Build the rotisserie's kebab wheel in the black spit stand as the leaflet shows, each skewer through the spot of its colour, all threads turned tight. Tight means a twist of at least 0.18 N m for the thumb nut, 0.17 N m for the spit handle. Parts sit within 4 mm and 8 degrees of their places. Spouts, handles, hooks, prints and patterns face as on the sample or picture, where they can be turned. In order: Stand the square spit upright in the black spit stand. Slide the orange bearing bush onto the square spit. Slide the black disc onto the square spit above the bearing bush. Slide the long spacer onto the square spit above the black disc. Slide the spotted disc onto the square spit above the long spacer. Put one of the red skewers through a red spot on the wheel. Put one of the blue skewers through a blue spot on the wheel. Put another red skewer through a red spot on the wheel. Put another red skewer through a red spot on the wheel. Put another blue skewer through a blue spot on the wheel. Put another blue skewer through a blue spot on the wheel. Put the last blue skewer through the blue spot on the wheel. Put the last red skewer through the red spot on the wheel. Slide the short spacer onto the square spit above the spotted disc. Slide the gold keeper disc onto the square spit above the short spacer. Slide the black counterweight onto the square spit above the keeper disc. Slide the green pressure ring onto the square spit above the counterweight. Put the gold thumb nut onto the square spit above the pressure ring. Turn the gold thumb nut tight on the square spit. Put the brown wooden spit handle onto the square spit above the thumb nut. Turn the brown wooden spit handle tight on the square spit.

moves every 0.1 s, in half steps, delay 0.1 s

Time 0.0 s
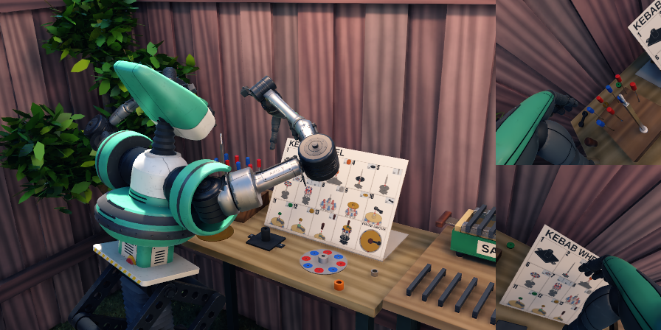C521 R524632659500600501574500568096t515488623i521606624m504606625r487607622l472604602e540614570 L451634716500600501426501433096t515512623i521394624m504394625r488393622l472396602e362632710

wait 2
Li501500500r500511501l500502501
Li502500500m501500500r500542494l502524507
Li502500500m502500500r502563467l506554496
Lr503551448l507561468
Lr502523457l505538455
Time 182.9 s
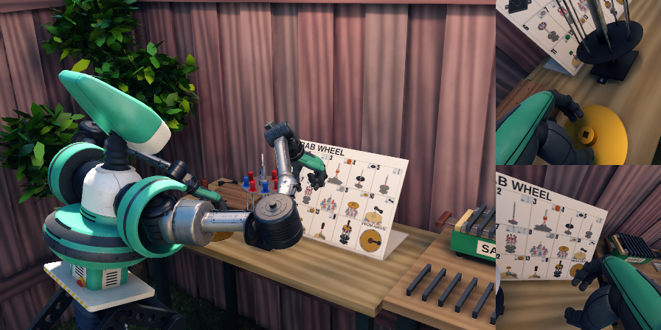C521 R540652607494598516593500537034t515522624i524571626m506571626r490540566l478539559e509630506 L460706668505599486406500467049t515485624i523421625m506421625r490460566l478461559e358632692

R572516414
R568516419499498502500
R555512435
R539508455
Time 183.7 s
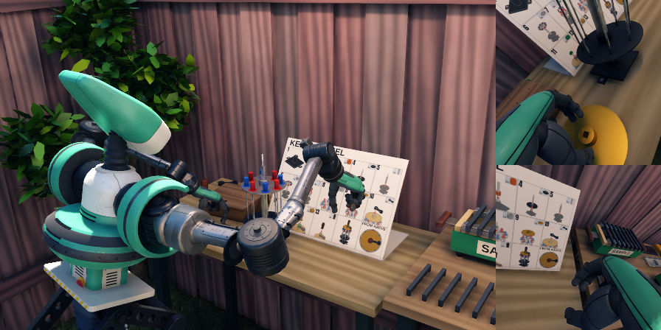C521 R558656585493598516592500538034t515522624i524571626m506571626r490540566l478539559e502634495 L460706668505599487406500467049t515485624i523421625m506421625r490460566l478461559e358632692

L500512500t500494500i500505500m500505500
L500524500
L500530500i500505500m500505500e510506502
L500524500t500496500i500505500m500505500
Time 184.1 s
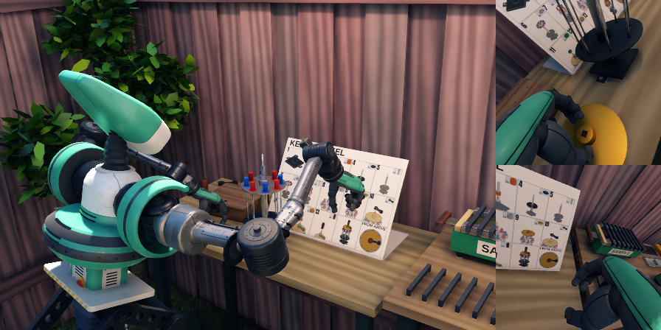C521 R558656585493598516592500538034t515522624i524571626m506571626r490540566l478539559e502634495 L460709667505599486406500467040t515480624i523426625m506425625r490460566l478461559e359633692

L498514499t500497500i500505500m500505500
Lt500497500i500505500m500505500
R500498500 Lt500497500i500505500m500505500
Lt500496500i500505500m500505500
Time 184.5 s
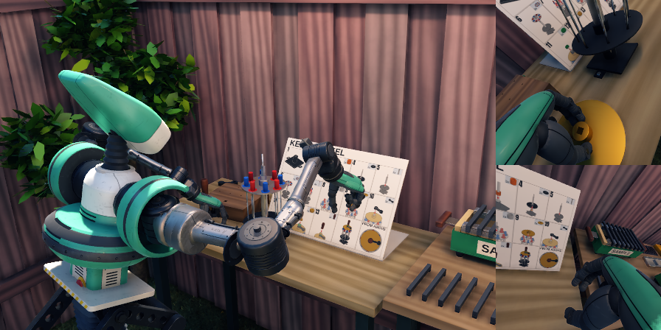C521 R558656585493598516592500538034t515522624i524571626m506571626r490540566l478539559e502634495 L460712667505599487406500467031t515477624i524431625m506431625r490460566l478461559e359633692

Li501500500m500503500
Lt500499500i500499500m500500499
Lt500492498i499505499m500505498r500500499
Lt501483495i498510497m499510496r500500497l501500498
Lt501483495i499510497
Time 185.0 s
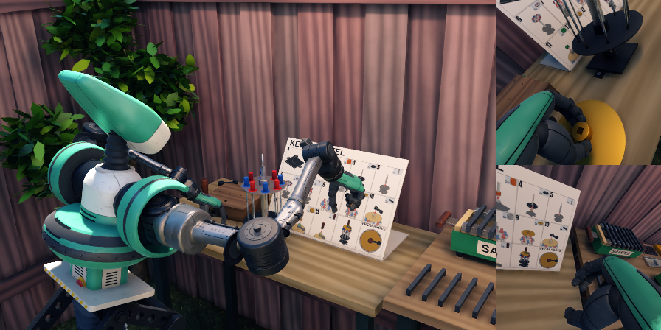C521 R558656585493598516592500538034t515522624i524571626m506571626r490540566l478539559e502634495 L460712667505599486406500467025t515473624i524434625m506433625r490460564l479461558e359633692

Li499510498m500510497r500500497l501500497
Li499509498r500500497
Lr500500497l500500498
Lr500500497l500500498
L501496498
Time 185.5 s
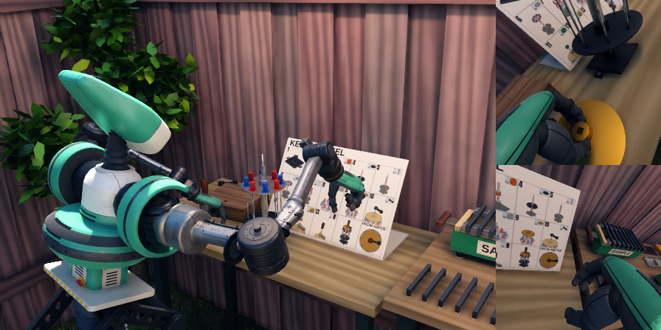C521 R558656585493598516592500538034t515522624i524571626m506571626r490540566l478539559e502634495 L460712668505599487406500466024t515473624i524434625m507434625r490460561l479460555e359633692

L501474498r500499497l500499498
L503446497500502500500
L510416497501504498500t502481495i498510497m499511496l500499498
L515398495500506500500t502478493i498511496m499512495r499499498l500499498e493458495
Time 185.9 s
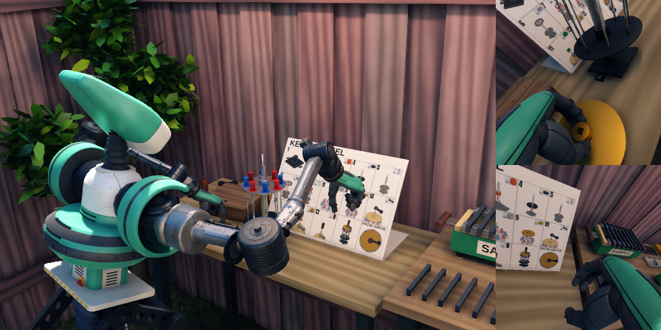C521 R558656585493598516592500538034t515522624i524571626m506571626r490540566l478539559e502634495 L461705667505599486406500467024t515473624i524434625m507434626r491459558l479459553e358630692

L518388492500508500500t503476492i498513496m499513495e500452494
L519386490500508500500l500499499e504454491
L521386491500508500500t502476492m500512495r500498499e507460492
L519388490500508500500e512462492
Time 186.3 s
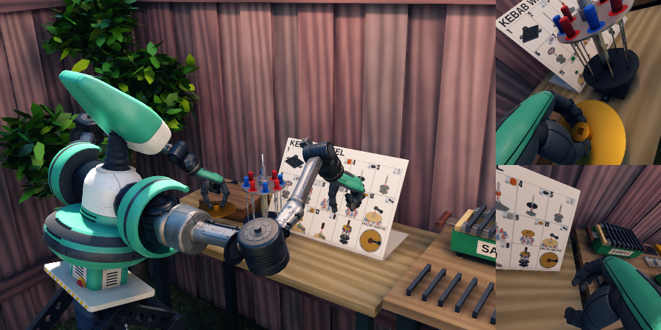C521 R558655585493598516592500538034t515522624i524571626m506571626r490540566l478539559e502633495 L464683666505599487404501472024t516473624i524435625m506435625r490458556l478458551e358621690

L519392490500508500500e514466492
L520388493500508500500e512464492
L518386492500508500500e517460489
L517390489500508500500e521462489
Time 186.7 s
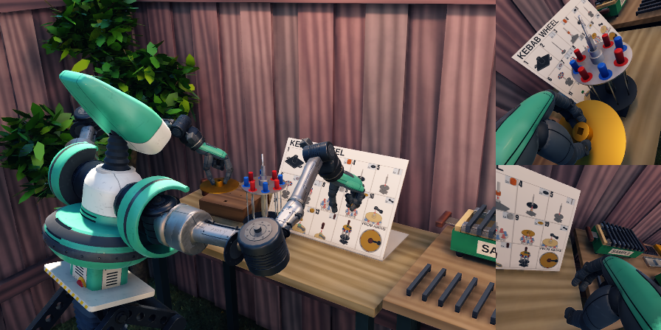C521 R558655585493598516592500538034t515522624i524571626m506571626r490540566l478539559e502634495 L468660664504599487403501478024t516473624i524435625m506435625r490457556l478458551e361613688

L522390487500508500500e528462487
L531394486500510500500e540462485
L548408480500510500500e556462483
L565424471500510500500e573462479
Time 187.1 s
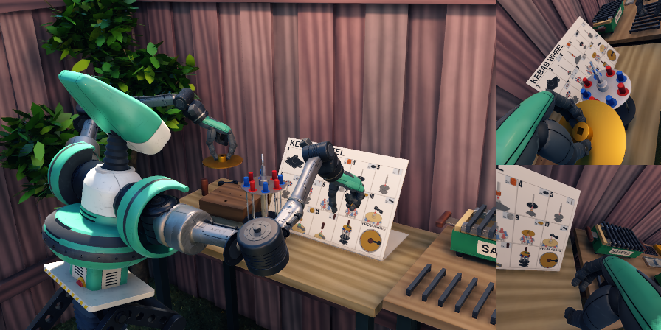C521 R558656585493598516592500538034t515522624i524571626m506571626r490540566l478539559e502634495 L474639662502599487401500484024t516473624i524435625m506435625r490457556l478458551e369605685

L581448463500508500500e589468474
L594472457500508500500e595478470
L598490457501508498500e597488467
L593498459501508498500e589494464
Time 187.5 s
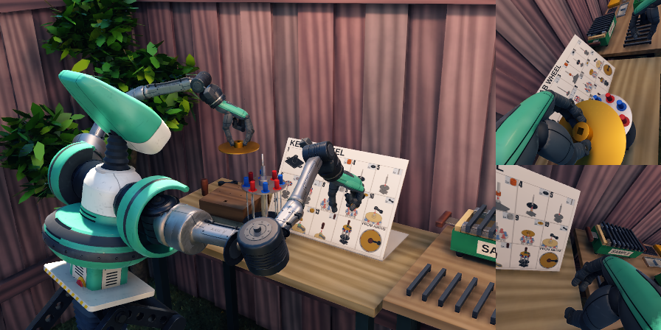C521 R558656585493598516592500538034t515522624i524571626m506571626r490540566l478539559e502634495 L491630654501599487400500491024t516473624i524435625m506435625r490457556l478458551e389600679

L570506469
L542512480501502498500
L518510492
hold
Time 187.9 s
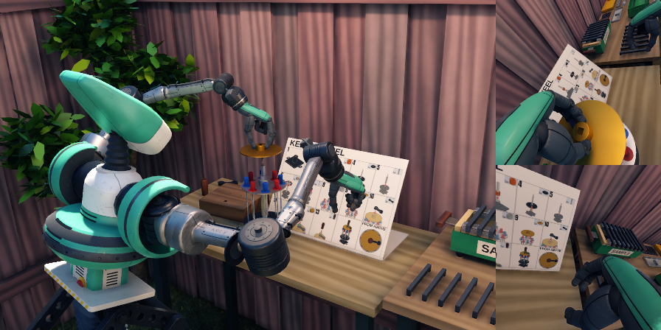C521 R558656585493598516592500538034t515522624i524571626m506571626r490540566l478539559e502634495 L504631648501599487400500494024t516473624i524435625m506435625r490457556l478458551e399601675

hold
hold
hold
L498502499502504501500
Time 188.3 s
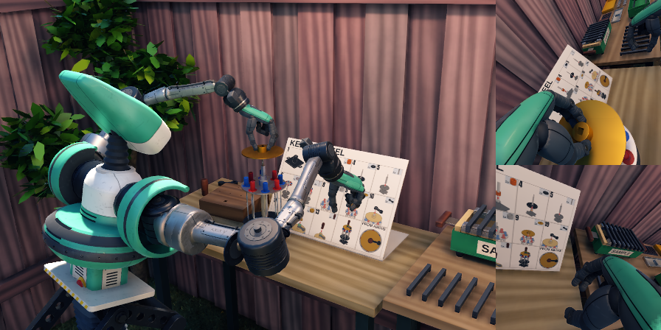C521 R558656585493598516592500538034t515522624i524571626m506571626r490540566l478539559e502634495 L505632648501599487400500494024t516473624i524435625m506435625r490457556l478458551e399601675

L498510499504508501500
L498528499
L500542500
L499546502
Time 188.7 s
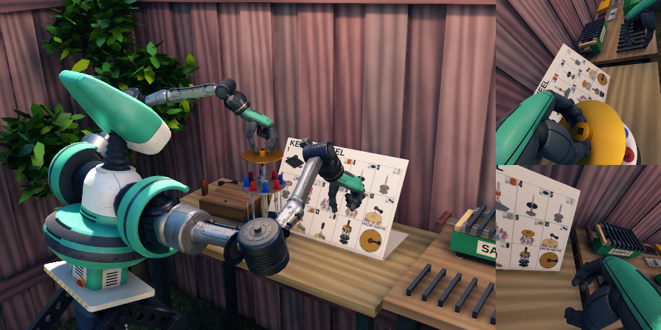C521 R558656585493598516592500538034t515522624i524571626m506571626r490540566l478539559e502634495 L505638648500599489400500497024t516473624i524435625m506435625r490457556l478458551e400603676

L497538501e495510509
L498524499e494502504
L499514497
hold
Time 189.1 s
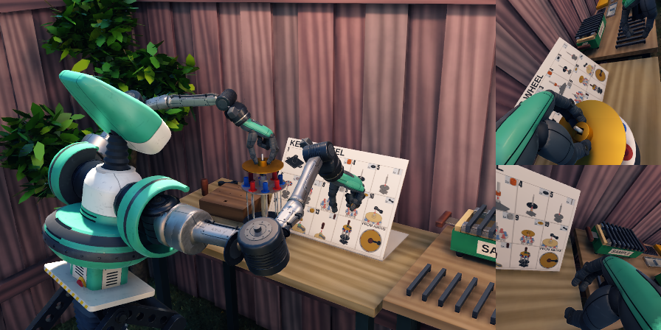C521 R558655585493598516592500538034t515522624i524571626m506571626r490540566l478539559e502634495 L505644648500599489400500497024t516473624i524435625m506435625r490457556l478458551e399605678

L498502499
hold
hold
hold
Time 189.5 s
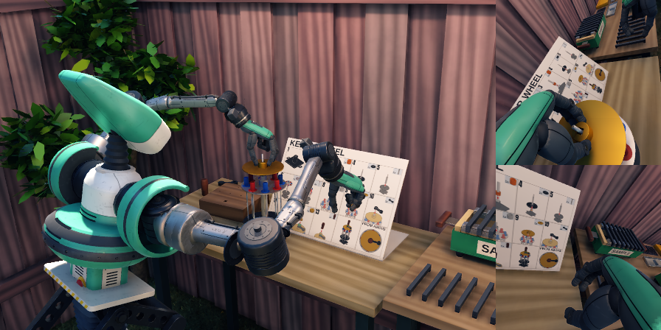C521 R558656585493598516592500538034t515522624i524571626m506571626r490540566l478539559e502634495 L504645648500599488400500497024t516473624i524435625m506435625r490457556l478458551e399605678

hold
L498494499
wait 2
Lt500476492i498512496
hold
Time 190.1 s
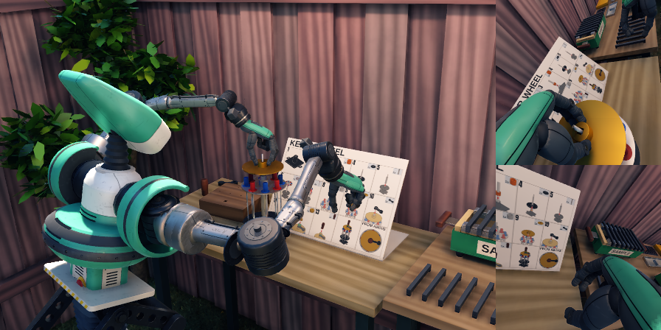C521 R558656585493598516592500538034t515522624i524571626m506571626r490540566l478539559e502634495 L504645648500599489400500497024t515473624i524435625m506435625r490457556l478458551e399605678

hold
L499516497
L499534497
L498538499
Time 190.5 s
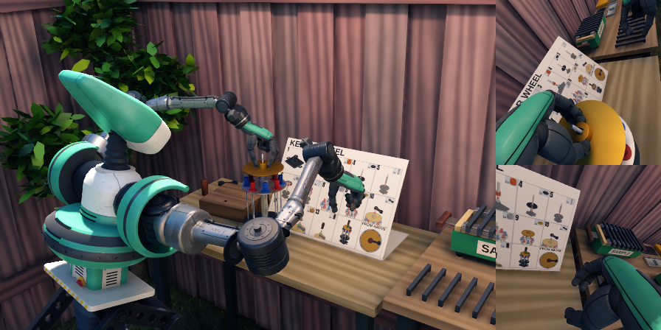C521 R558656585493598516592500538034t515522624i524571626m506571626r490540566l478539559e502634495 L504648648500599489400500497024t514473624i524435625m506435625r490457556l478458551e399606678

L499524502
hold
L498500499
hold
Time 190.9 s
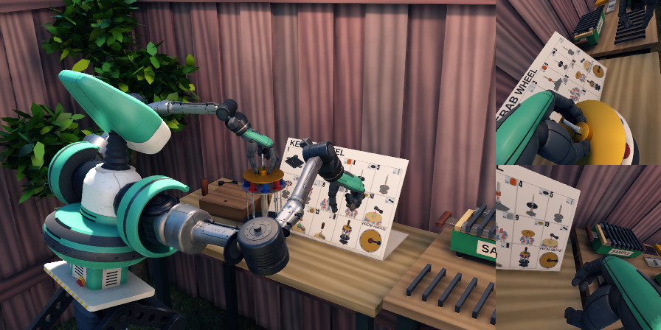C521 R558656585493598516592500538034t515522624i524571626m506571626r490540566l478539559e502634495 L504652648500599488400500497024t514473624i524435625m506435625r490457556l478458551e399607679

hold
Lt502482495i499509498m500509497
Lt501494499i500503499m500503499
Lt500501500i500499500m500499500
Lm500499500
L500498500t500501500i499498500m500498500
L500494500t500502500i500498500m500498500
L498474499t500505500i500494500m500494500r500501501l500501501
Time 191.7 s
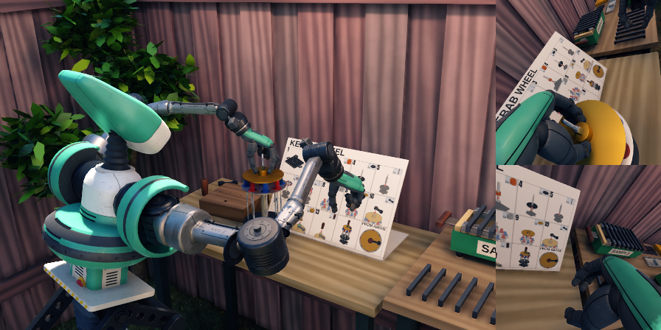C521 R558656585493598516592500538034t515522624i524571626m506571626r490540566l478539559e502634495 L504651648500599488400500497029t515476624i524432625m506432626r490457556l478458551e399607679

L497456501t500506500i500494500m500494500r500501502l500500503e499482491
L494456521500494500500t500504500i500495500r500502506l500501504e489482496
L489472545500488500500r500501504l501503504e481490504
L483500573502482501500r500501507l501502505e471502514
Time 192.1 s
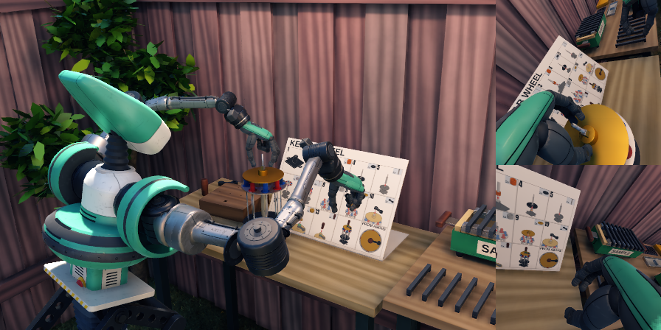C521 R558656585493598516592500538034t515522624i524571626m506571626r490540566l478539559e502634495 L504644651501599489400500495040t514481624i524426625m506426626r490459560l478459554e397605679

L477526592502478501500e467508519
L476538600501476503500
L473542599501476503500r500500502l500500502
L466546594503474503500
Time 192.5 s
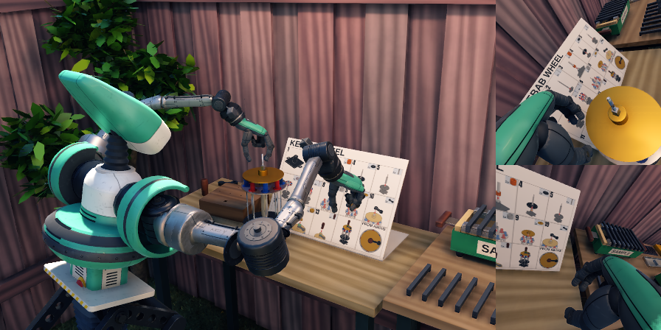C521 R558656585493598516592500538034t515522624i524571626m506571626r490540566l478539559e502634495 L499649670501599489402499479041t514481624i524426625m506426626r490459565l479461559e390607683

L460550587504474501500
L452554580504472501500e455512517
L444558573502472501500e449510515
L437562563502474501500e445514515
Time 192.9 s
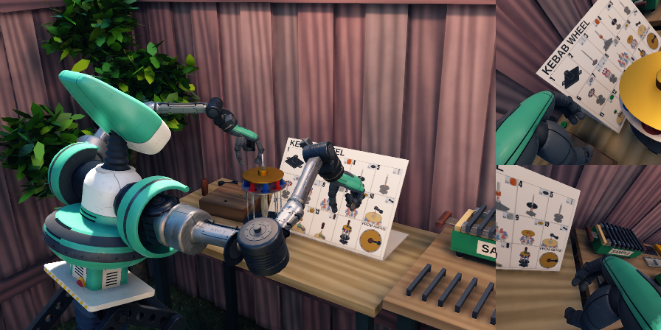C521 R558656585493598516592500538034t515522624i524571626m506571626r490540566l478539559e502634495 L490660687502600491408498461041t514481624i524426625m506426626r490459566l478461560e380611687

L431568557501476503500e443520514
L429566550503476503500
L428570547503474503500
L429566545504474501500
